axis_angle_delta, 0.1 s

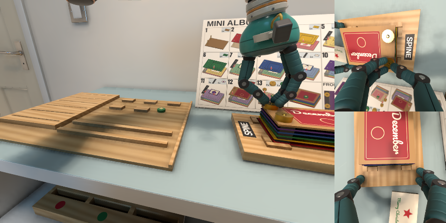R 553 -149 896, -7 37 -93, 97 26 3, 114, tips 0 -66 145, 12 65 147, -12 65 146. L 542 17 935, 5 -23 -97, -17 96 -24, 4, tips 0 9 142, 12 -14 147, -12 -11 147. Base. Head 30 21. Camera 184 47 1020, 81 47 -36, 50 -87 0

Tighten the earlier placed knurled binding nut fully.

right position: 0.0 -0.1 -0.4; rotation: -0.07 -1.00 -0.02 0.6; gripper: 11.3; thumb: 0.0 0.1 0.1; index: 0.0 0.1 0.0; middle: 0.0 -0.1 0.0
left position: 0.0 -0.1 -0.7; rotation: 0.04 -0.11 -0.99 1.4; gripper: 0.0; thumb: 0.0 -1.7 -0.8; index: 0.0 1.9 -0.8; middle: 0.0 1.9 -0.9
base: 0.0 0.0 0.0
head: 0.1 -0.1
